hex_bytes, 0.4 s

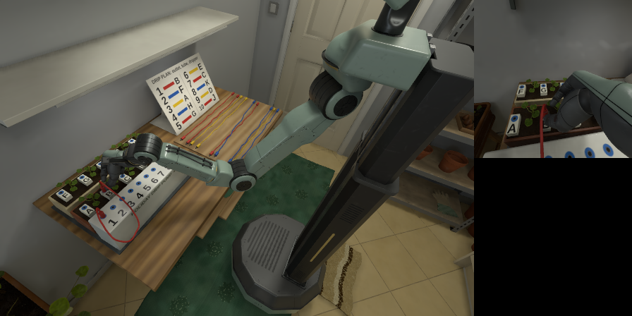R -396 664 492, -40 86 -32, -60 2 80, 10, tips 19 35 149, 21 77 150, 8 52 87, -13 49 77. Base. Camera 1613, 6 72 69, 100 -9 0

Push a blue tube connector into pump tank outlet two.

5FC85643381D80B7CBE8E8008008008008008007F97FC81F800800800800800800
